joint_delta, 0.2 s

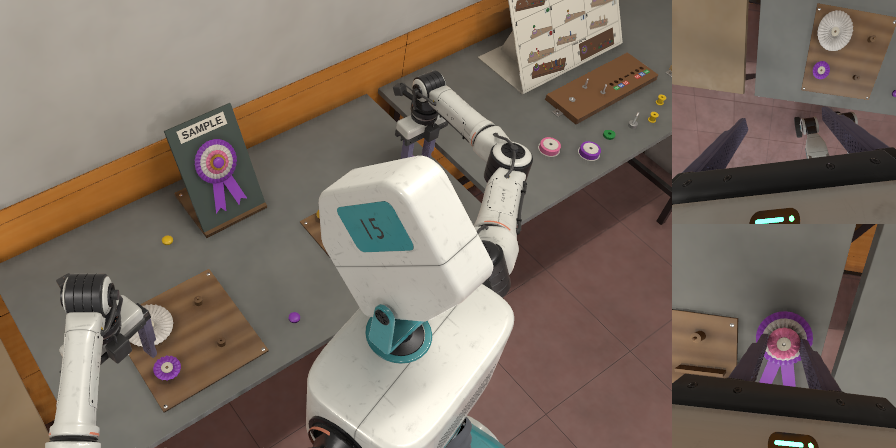R joints 64 73 -65 53 -96 85 -4, 423 -657 815, 0 0 -100, -29 -96 0, 55. L joints 108 53 -85 101 -75 107 -130, 439 271 1038, 0 0 -100, 0 -100 0, 128. Torso joints 318. Base. Camera -184 558 2251, 35 -51 -79, -79 -61 4

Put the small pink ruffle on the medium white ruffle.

R495498499497502493499494
